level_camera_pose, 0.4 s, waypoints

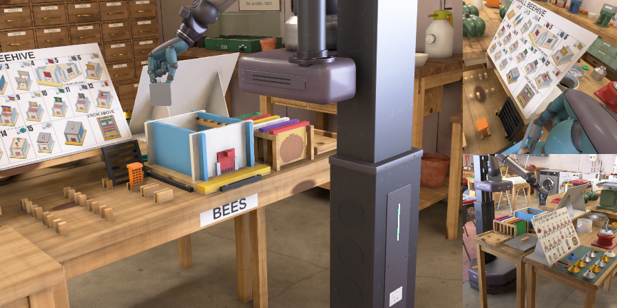R -206 247 1581, -7 92 -39, -98 1 20, 9, tips 15 29 124, 15 61 126, 7 45 62, -10 42 56, -22 41 51. Base. Camera 501, -1 28 96, 100 5 0
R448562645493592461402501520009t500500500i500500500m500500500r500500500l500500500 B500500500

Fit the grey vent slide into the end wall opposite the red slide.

R450564661519591463411500455000t501515496i502485495r499500500l501499501 B500501500
